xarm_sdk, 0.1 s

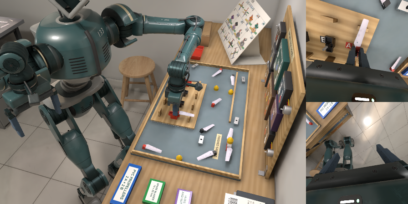R 280 -302 1059, 0 0 -100, 4 -100 0, 110. L 392 185 830, -1 0 -100, 45 -89 0, 11. Base. Camera 910 -468 1589, -54 54 -65, 72 69 -3
right.set_servo_cartesian([280.1, -302.2, 1059.2, 180.0, -0.1, 2.4])
right.set_gripper_position(850)
left.set_servo_cartesian([391.6, 185.2, 830.3, 180.0, 0.4, 26.7])
left.set_gripper_position(86)
base.move(0.0, 0.0, 0.0)

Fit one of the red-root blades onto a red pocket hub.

right.set_servo_cartesian([280.3, -302.1, 1059.2, 180.0, 0.0, 2.4])
left.set_servo_cartesian([391.8, 186.4, 828.4, 180.0, 0.4, 26.7])
left.set_gripper_position(202)
base.move(-0.2, 0.1, 0.0)
